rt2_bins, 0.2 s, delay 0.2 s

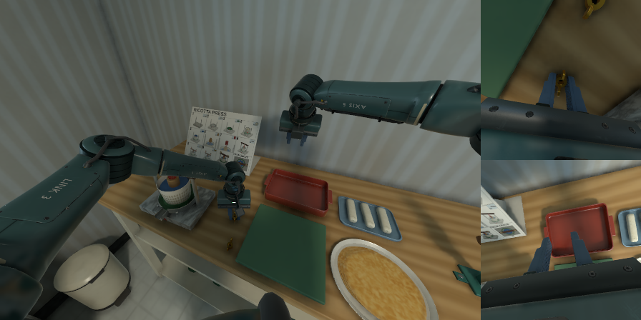R 642 -93 1132, 50 -10 -86, -21 -98 -1, 34. L 489 99 874, 0 0 -100, -17 99 0, 18. Base. Head 10 34. Camera 116 15 1393, 81 14 -56, 17 -99 0

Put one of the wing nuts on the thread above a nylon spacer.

0 128 128 128 128 128 128 177 127 132 159 128 128 128 255 128 128 128 128 128
